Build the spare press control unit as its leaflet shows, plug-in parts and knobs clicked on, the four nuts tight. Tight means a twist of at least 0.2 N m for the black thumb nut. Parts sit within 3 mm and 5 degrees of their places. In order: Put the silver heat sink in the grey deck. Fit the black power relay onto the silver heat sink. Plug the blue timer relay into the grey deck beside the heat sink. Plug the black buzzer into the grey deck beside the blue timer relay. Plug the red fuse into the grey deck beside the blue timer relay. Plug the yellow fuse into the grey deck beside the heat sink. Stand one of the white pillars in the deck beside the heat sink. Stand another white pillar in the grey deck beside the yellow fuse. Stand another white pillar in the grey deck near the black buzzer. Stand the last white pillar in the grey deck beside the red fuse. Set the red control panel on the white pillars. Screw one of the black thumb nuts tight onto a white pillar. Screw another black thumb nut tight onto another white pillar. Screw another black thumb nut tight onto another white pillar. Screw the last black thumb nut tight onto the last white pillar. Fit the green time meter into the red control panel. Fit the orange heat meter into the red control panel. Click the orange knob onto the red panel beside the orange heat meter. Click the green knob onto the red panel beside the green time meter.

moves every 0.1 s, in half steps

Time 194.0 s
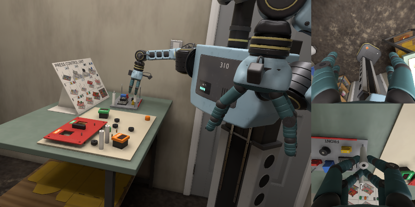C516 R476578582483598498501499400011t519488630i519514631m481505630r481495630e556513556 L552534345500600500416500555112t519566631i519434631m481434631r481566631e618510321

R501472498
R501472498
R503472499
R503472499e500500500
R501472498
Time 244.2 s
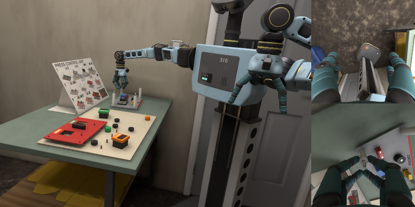C516 R448586636503600498587496451016t518485630i519517630m481508628r481492628e515518606 L580534403500600500409500541112t519566631i519434631m481434631r481566631e649510390

Rt500490501i500509501m500512502r500487502
Ri500509501m500513503r500486503
Rt500495501i500505501m500512503
Rr500493501
Rr500496501
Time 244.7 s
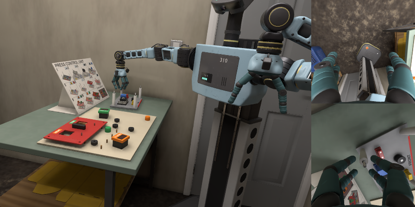C516 R448586636503600498587496451032t518476631i519524631m481522631r481478631e515518606 L580534403500600500409500541112t519566631i519434631m481434631r481566631e649510390

Rm500502500
Rm500502500
Rr500499500
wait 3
R503498499
R503498497
hold
R503498497
hold
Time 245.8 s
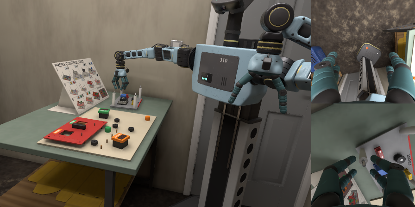C516 R448586636503600498587496451032t518476631i519524631m481524631r481476631e515518606 L580534403500600500409500541112t519566631i519434631m481434631r481566631e649510390

hold
hold
R502474501t501503499i500495499m500496499r500503499
R503448497t501506498i500490497m500491498r500509498
R501422484500494500500t500502499i500496499m500497499r500503499
R499414460498486499500t500499501i500502501m500501501r500499501
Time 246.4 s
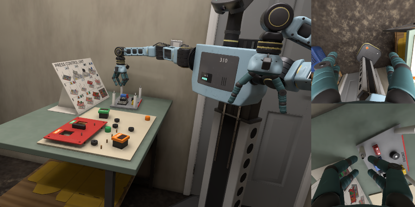C516 R448578634503600498588497452022t519480630i519518630m481519630r481481630e516517607 L580534403500600500409500541112t519566631i519434631m481434631r481566631e649510390

R494428424498474499500i500504501
R490450391498464499500e516496508
R486472369498456499500e511500504
R485482360497452501500e504504501
R486486358497450501500e489504496
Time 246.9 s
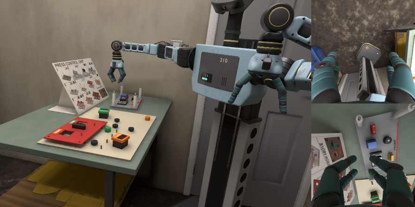C516 R445569611503600499598497478028t519478631i519522631m481522631r481478631e519515608 L580534403500600500409500541112t519566631i519434631m481434631r481566631e649510390

R486488356497450501500
R486490356498450499500
R488494357498450499500
R488494357496450499500
R486496356496452501500
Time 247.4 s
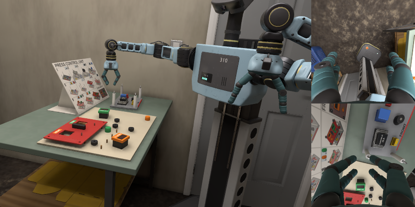C516 R442568584503600500599497511028t519478631i519522631m481522631r481478631e513515605 L580534403500600500409500541112t519566631i519434631m481434631r481566631e649510390

R486496356496452501500
R486498358497452501500
R488498359497450501500
R488500359497450501500
R488500359497450501500
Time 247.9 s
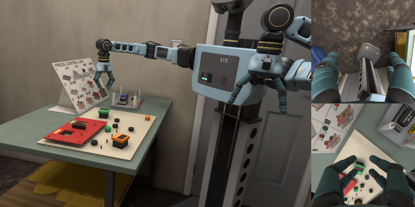C516 R438568551503600500587497549028t519478631i519522631m481522631r481478631e500517596 L580534403500600500409500541112t519566631i519434631m481434631r481566631e649510390

R488502359497452501500
R487506361499452502500
R487510361499452504500e437506416
R487514361497452503500e440502408
R486516363497452503500
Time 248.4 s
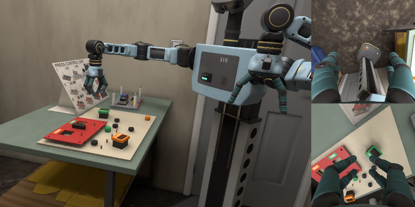C516 R435570521503600500565498576028t519478631i519522631m481522631r481478631e486518579 L580534402500600500409500541112t519566631i519434631m481434631r481566631e649510390

R486520363497452503500
R486522363499452504500
R486530365499454504500
R487536367499454504500
R487548374497458503500
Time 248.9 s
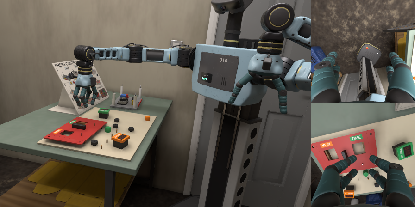C516 R432575494502600501538499593028t519478631i519522631m481522631r481478631e478520555 L580534402500600500409500541112t519566631i519434631m481434631r481566631e649510390

R489556387499460504500
R492560417499470504500
R496556448499480504500
R497536478
R497518495
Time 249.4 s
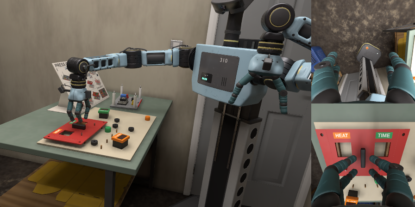C516 R430587477501600501517499598028t519478631i519522631m481522631r481478631e478525536 L580534402500600500409500541112t519566631i519434631m481434631r481566631e649510390

hold
hold
hold
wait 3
R501500504
hold
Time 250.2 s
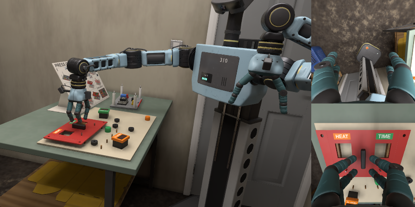C516 R430587477500600500517500598028t519478631i519522631m481522631r481478631e478525536 L580534402500600500409500541112t519566631i519434631m481434631r481566631e649510390

hold
hold
R501516503
R501534503
R504548501499502502500
R504546501
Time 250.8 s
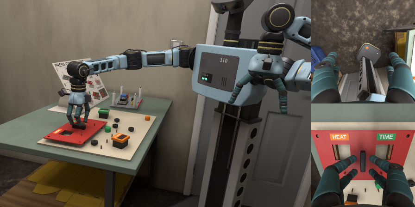C516 R430592477500600500518500598028t519478631i519522631m481522631r481478631e478527536 L580534402500600500409500541112t519566631i519434631m481434631r481566631e649510390

R502532501
hold
R501504503
hold
hold
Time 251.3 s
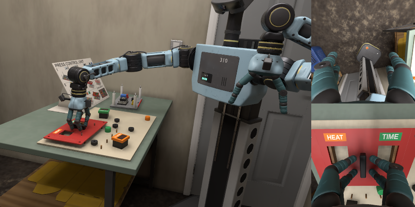C516 R430596477499600500518500598028t519478631i519522631m481522631r481478631e478529536 L580534402500600500409500541112t519566631i519434631m481434631r481566631e649510390

hold
Rt500505500i500496500m500494500r500505500
hold
Rt500506500i500496500m500494500r500505500
Rt500506500i500496500m500494500r500505500
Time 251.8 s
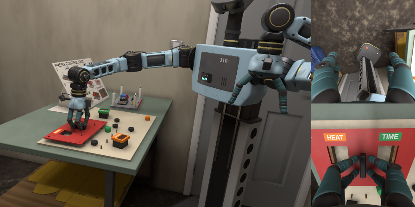C516 R430596477499600500518500598019t519483631i519518631m481517631r481482631e478529536 L580534402500600500409500541112t519566631i519434631m481434631r481566631e649510390

Rt500505500i500496500m500494500r500505500
Rt500506500i500496500m500494500r500505500
Rt500500499i500496501m500499500r500505500
Rt500500499i500496500r500500499
Rt500503499i500499500m500496499r500502499
Rt500513496i500486494m500482492r500516493
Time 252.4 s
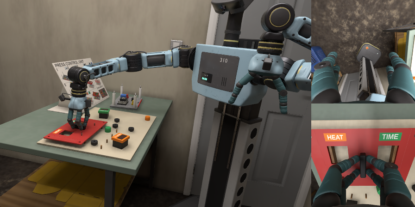C516 R430596477499600500518500598012t519486631i519514632m481514632r481486632e478529536 L580534402500600500409500541112t519566631i519434631m481434631r481566631e649510390

Rt500522490i500474485m500469483r500530484
Rt500525486i500467479m500464476r500535478
R501492503t500522488i500470481m500466479r500531481
R501482503t500520490i500472483m500469481r500529483
R501470503t500519491i500473485m500470483r500528484
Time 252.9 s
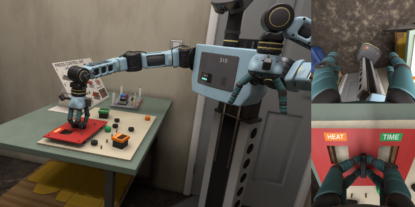C516 R430595477499600500518500598007t519489631i519513631m481512632r481488631e478529536 L580534402500600500409500541112t519566631i519434631m481434631r481566631e649510390

R502464501t500518491i500474485m500471483r500527485
R504460501
R504460501i500475486m500472484r500526486
R502466501
R501478503t500517492
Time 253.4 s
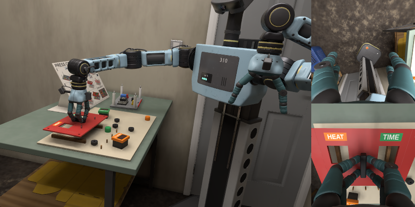C516 R430588477499600500518500598008t519489631i519513631m481512632r481488631e478526537 L580534402500600500409500541112t519566631i519434631m481434631r481566631e649510390

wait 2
Rm500472485r500525486
hold
R503496503
R511486518
R520474540
